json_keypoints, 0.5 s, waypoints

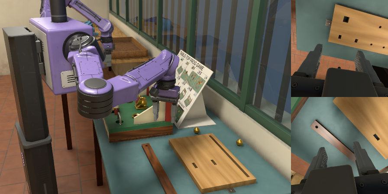R 300 -393 165, 0 1 -100, 65 -76 0, 56. L 401 370 171, 0 0 -100, -20 -98 0, 69. Base. Camera -256 -1202 653, 47 80 -38, 86 -50 0
{"right": {"points": [299.7, -393.3, 284.7, 275.7, -363.7, 164.7, 324.8, -421.6, 164.6]}, "left": {"points": [401.0, 370.1, 290.9, 392.4, 326.1, 171.0, 410.0, 413.3, 170.8]}, "base": [0.0, 0.0, 0.000]}

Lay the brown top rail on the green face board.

{"right": {"points": [258.3, -440.7, 264.0, 224.0, -423.4, 144.1, 291.7, -457.7, 143.8]}, "left": {"points": [400.8, 369.4, 291.1, 391.9, 326.0, 171.0, 410.5, 413.0, 171.2]}, "base": [-0.7, 0.0, 0.000]}
